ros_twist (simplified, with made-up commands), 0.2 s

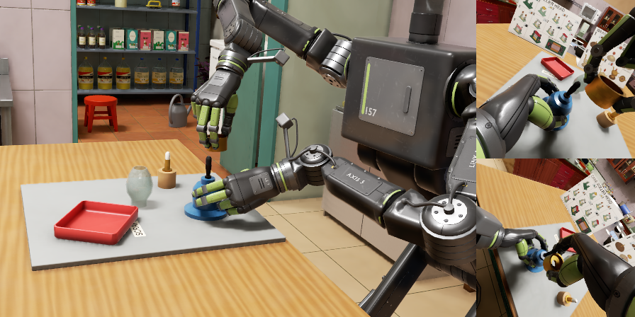R 449 -119 156, 0 0 -100, 88 47 0, 34, tips 14 22 124, 24 70 125, 7 72 126, -10 43 56, -22 42 51. L 477 -88 54, 30 -82 -50, -94 -34 0, 52, tips 15 -13 124, 24 -81 125, 6 -79 125, -10 -43 56, -22 -42 51. Base. Camera 1033 852 459, -52 -80 -29, -85 53 7

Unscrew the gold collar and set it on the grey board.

right_twist: {linear: {x: -0.101, y: -0.079, z: -0.017}, angular: {x: 0.00, y: 0.00, z: -1.39}}
right_gripper: {position: 0.019}
right_thumb: {thumb_x: 0.009, thumb_y: 0.000, thumb_z: 0.001}
right_index: {index_x: 0.000, index_y: 0.000, index_z: 0.000}
right_middle: {middle_x: 0.000, middle_y: 0.000, middle_z: 0.000}
right_ring: {ring_x: 0.000, ring_y: 0.000, ring_z: 0.000}
right_little: {little_x: 0.000, little_y: 0.000, little_z: 0.000}
left_twist: {linear: {x: 0.000, y: 0.000, z: 0.000}, angular: {x: 0.00, y: 0.00, z: 0.00}}
left_gripper: {position: 0.037}
left_thumb: {thumb_x: 0.000, thumb_y: 0.000, thumb_z: 0.000}
left_index: {index_x: 0.000, index_y: 0.000, index_z: 0.000}
left_middle: {middle_x: 0.000, middle_y: 0.000, middle_z: 0.000}
left_ring: {ring_x: 0.000, ring_y: 0.000, ring_z: 0.000}
left_little: {little_x: 0.000, little_y: 0.000, little_z: 0.000}
cmd_vel: {linear: {x: 0.000, y: 0.000}, angular: {z: 0.00}}
